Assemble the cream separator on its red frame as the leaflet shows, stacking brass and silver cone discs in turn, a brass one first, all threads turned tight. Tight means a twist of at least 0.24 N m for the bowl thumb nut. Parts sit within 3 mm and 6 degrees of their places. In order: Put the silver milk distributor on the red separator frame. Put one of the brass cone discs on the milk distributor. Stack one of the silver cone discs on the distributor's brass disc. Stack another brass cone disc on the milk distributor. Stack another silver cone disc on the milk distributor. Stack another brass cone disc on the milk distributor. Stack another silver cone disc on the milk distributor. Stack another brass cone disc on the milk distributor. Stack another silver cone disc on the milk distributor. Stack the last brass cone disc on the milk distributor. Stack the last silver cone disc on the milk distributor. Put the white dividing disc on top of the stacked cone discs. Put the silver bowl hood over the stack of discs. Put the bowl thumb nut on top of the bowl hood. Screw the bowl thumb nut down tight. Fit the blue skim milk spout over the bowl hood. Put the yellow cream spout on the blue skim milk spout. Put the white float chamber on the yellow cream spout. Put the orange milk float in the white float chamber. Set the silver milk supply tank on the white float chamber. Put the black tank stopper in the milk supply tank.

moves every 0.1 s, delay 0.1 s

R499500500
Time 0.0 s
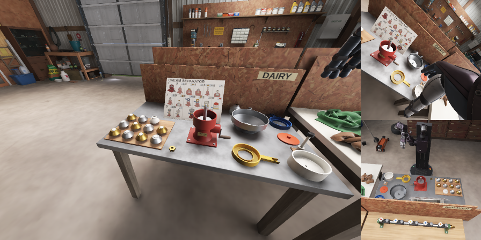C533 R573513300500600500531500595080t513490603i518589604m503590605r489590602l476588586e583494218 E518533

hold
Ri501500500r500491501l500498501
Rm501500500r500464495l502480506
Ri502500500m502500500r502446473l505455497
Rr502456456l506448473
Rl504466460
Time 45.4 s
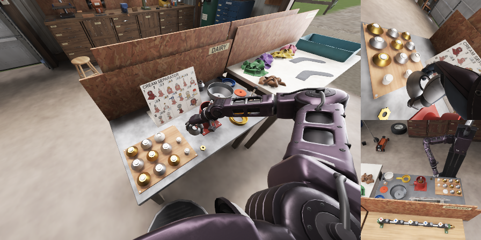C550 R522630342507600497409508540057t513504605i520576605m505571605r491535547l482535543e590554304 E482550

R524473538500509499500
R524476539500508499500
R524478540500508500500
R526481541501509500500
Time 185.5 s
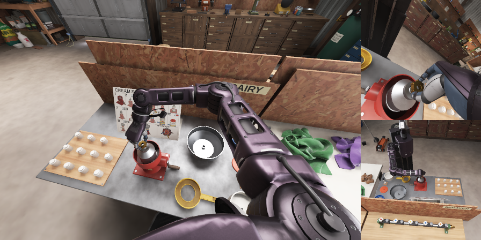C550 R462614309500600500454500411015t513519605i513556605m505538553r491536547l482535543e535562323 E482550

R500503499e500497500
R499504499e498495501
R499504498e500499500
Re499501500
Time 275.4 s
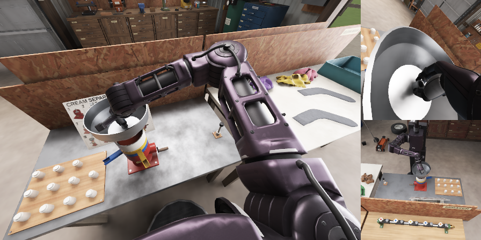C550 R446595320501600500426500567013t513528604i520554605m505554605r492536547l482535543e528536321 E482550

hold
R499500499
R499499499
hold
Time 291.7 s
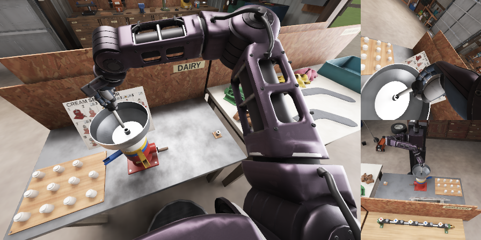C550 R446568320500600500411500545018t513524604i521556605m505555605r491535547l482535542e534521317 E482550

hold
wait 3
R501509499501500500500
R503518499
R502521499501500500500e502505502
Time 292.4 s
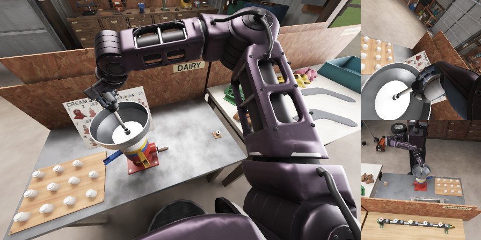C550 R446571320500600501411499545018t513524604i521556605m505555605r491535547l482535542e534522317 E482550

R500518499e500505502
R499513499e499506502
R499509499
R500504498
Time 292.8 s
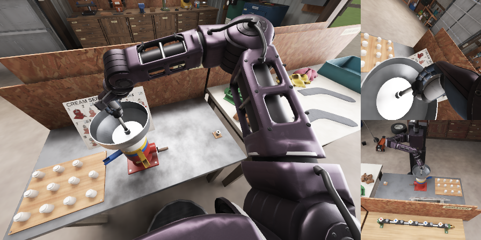C550 R447577320500600501411499545018t513524604i521556605m505555605r491535547l482535542e534524318 E482550

hold
hold
hold
Rt501508498i499495499m500496499
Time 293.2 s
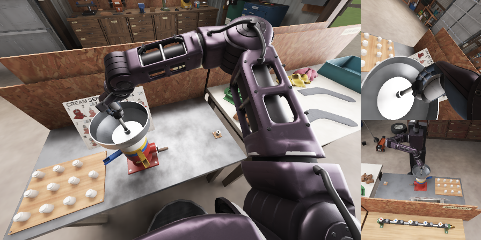C550 R447578320500600501411499545018t513524604i521556605m505555605r491535547l482535542e534525318 E482550

Rt500499500i500499500m500499500
R499500499t500498500i500502500m500502500
Rt500496500i500504500m500504500
Rt500490500i500511500m500512500r500500501l500500501
Rt500489500i499511500m500512500r500499505l500498504
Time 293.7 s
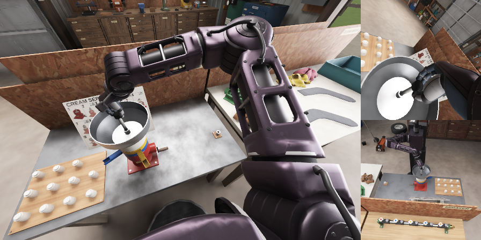C550 R447578320500600501411499545028t512519604i521561605m505560605r491535547l482535543e534525318 E482550

Rt500492500i499507500m500508500r500499504l500499503
Rl501498504
Rr500498503l500500503
hold
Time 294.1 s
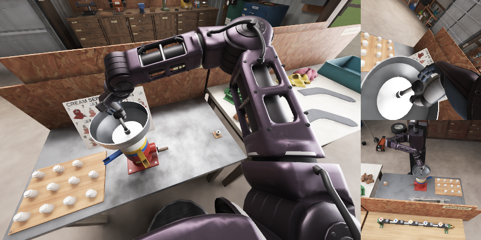C550 R447578320500600501411499545044t512511604i520568605m505568605r491534551l482533547e534525318 E482550

Rl500500501
Rr500500502l501500501
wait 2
R499491499r500501501l500500501
R500482499
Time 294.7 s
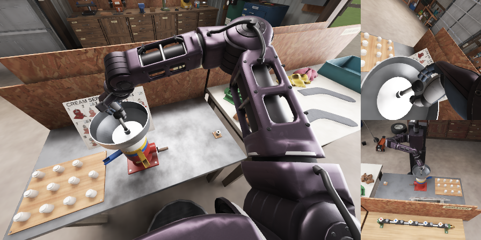C550 R447578320500600501411499545044t512511604i520568605m505568605r491533555l482534549e534525318 E482550

R505479496l500499501
R512480494t500494500i500506500m500506500
R524481490t500492500i500508500m500508500
R535484485
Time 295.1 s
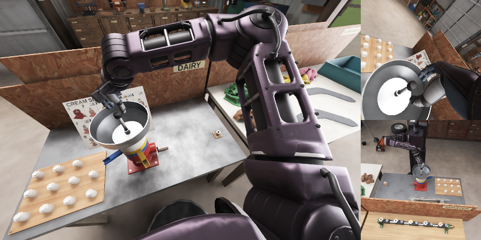C550 R450569319499600502411499545049t512509604i520570605m505570605r491533555l482533550e538521317 E482550

R543488482e542491492
R545494481e544494490
R544499482e544500490
R540502483e540504490
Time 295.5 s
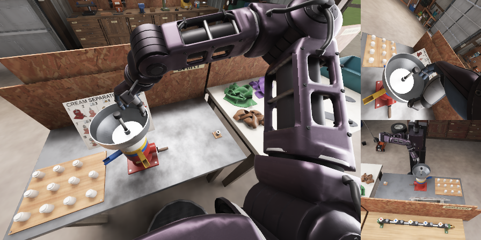C550 R469565312499600502411498545059t512503604i520575605m505575605r491533555l482533550e554518314 E482550

R531506487e532505491
R520509491e521507495
R509507495
hold
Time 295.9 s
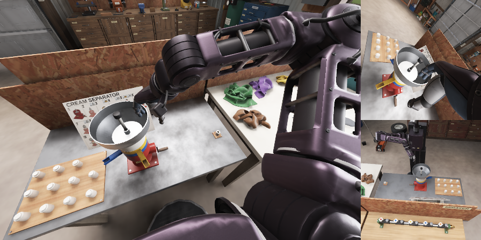C550 R481568307499600502411498545059t512503604i520575605m505575605r491533555l482533550e568521310 E482550

hold
hold
hold
hold
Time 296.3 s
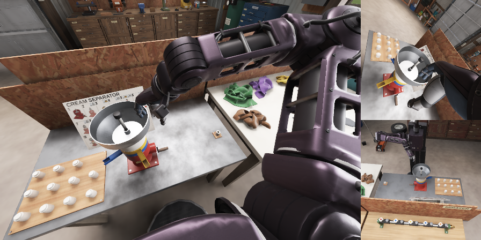C550 R481568307499600501411499545059t512503604i520575605m505575605r491533555l482533550e568521310 E482550

hold
hold
hold
hold
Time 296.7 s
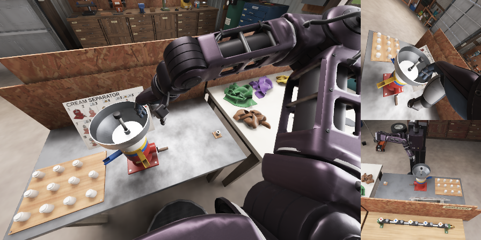C550 R481568307499600501411499545059t512503604i520575605m505575605r491533555l482533550e568521310 E482550

hold
hold
hold
hold
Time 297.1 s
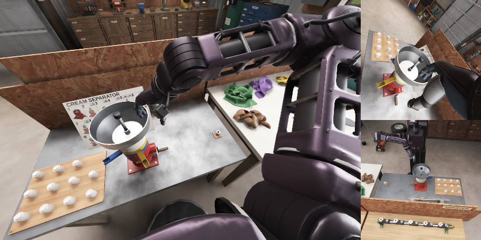C550 R481568307499600501411499545059t512503604i520575605m505575605r491533555l482533550e568521310 E482550

done
